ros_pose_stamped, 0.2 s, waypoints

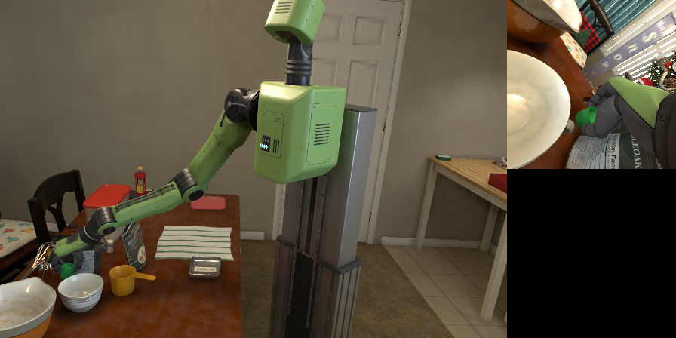R 485 -527 74, -3 -32 -95, 92 -38 10, 34, tips 15 22 124, 21 70 125, 4 72 126, -12 66 122. Base. Camera 808 692 773, -64 -71 -28, -75 66 6
pose: {position: {x: 0.4852, y: -0.5271, z: 0.0736}, orientation: {x: 0.825, y: 0.541, z: -0.103, w: 0.128}}
gripper: {position: 0.0337}
thumb: {thumb_x: 0.0149, thumb_y: 0.0222, thumb_z: 0.1243}
index: {index_x: 0.0215, index_y: 0.0703, index_z: 0.1255}
middle: {middle_x: 0.0042, middle_y: 0.0716, middle_z: 0.1258}
ring: {ring_x: -0.0124, ring_y: 0.0656, ring_z: 0.1218}
base: {forward: 0.0000, left: 0.0000, turn_left: 0.000}

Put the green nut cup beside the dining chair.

pose: {position: {x: 0.4970, y: -0.5275, z: 0.1087}, orientation: {x: 0.806, y: 0.561, z: -0.103, w: 0.159}}
gripper: {position: 0.0187}
thumb: {thumb_x: 0.0153, thumb_y: 0.0335, thumb_z: 0.1223}
index: {index_x: 0.0210, index_y: 0.0637, index_z: 0.1240}
middle: {middle_x: 0.0037, middle_y: 0.0663, middle_z: 0.1242}
ring: {ring_x: -0.0124, ring_y: 0.0655, ring_z: 0.1218}
base: {forward: 0.0002, left: 0.0000, turn_left: 0.000}
